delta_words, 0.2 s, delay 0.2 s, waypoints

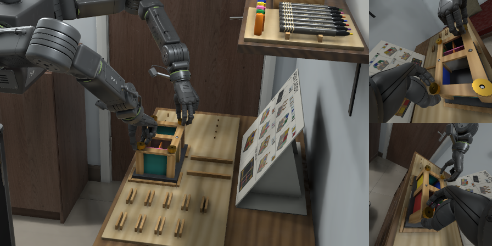R -97 748 1382, -2 100 0, 57 1 82, 31, tips 11 18 104, 19 61 105, 5 61 105, -8 33 52, -18 33 47. L 23 747 1546, 0 100 1, -43 -1 90, 30, tips 14 -17 104, 20 -61 105, 5 -60 105, -8 -34 51, -18 -33 46. Base. Camera 868, 2 44 90, 100 -4 0

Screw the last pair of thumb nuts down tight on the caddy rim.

R right 3 up 2 near 1 ccw 16 tipright 1 close 1t500500500i500500500m501500500r500500503l500500501 L up 1 ccw 16 open 1t500500500i500499500m501499500r500501504l500500502 B500500500
